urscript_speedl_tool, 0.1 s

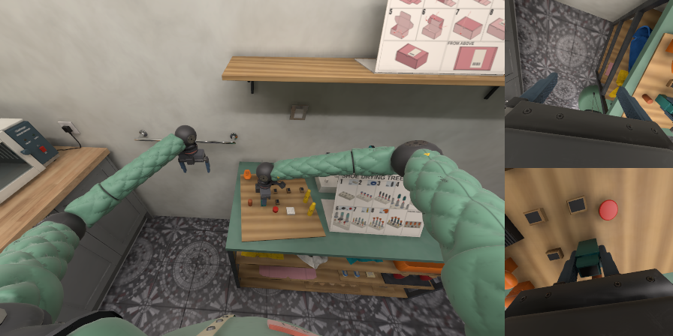R 61 766 545, 0 100 0, 6 0 -100, 36. L -284 632 630, 0 100 0, 100 0 0, 110. Base. Camera 1638, 0 70 71, 100 0 0

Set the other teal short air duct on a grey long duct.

speedl(in_tool([0.002, -0.003, -0.144, 0.00, 0.00, 0.00]), a=5) # right
rq_move(190) # right
speedl(in_tool([0.000, 0.000, 0.000, 0.00, 0.00, 0.00]), a=5) # left
rq_move(0) # left
set_base([0.000, 0.000, 0.00])
